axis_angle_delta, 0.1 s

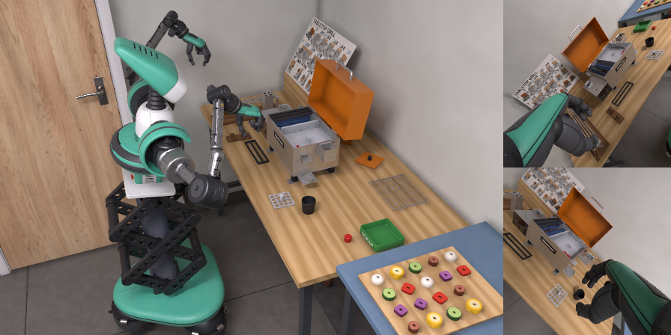R 366 -219 364, 9 1 -100, 97 24 9, 36, tips 15 21 125, 24 72 125, 7 72 125, -10 40 66, -21 39 59. L 305 367 402, 0 0 -100, -94 34 0, 35, tips 15 -22 124, 24 -72 126, 6 -72 125, -10 -41 66, -22 -39 60. Base. Camera -45 -1654 1265, 22 78 -58, 95 -30 -4

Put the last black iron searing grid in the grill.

right position: 1.9 4.9 -2.4; rotation: 0.19 -0.77 -0.60 3.0; gripper: 3.6; thumb: 0.0 0.0 0.0; ring: 0.0 0.0 0.0; little: 0.0 0.0 0.0
left position: 0.0 0.0 0.0; rotation: -0.94 0.33 -0.14 0.1; gripper: 3.5; thumb: 0.0 0.1 0.0; index: 0.0 0.0 0.0; middle: 0.0 0.0 0.0; ring: 0.0 0.0 -0.1; little: 0.0 0.0 0.0
base: 0.0 0.0 0.0
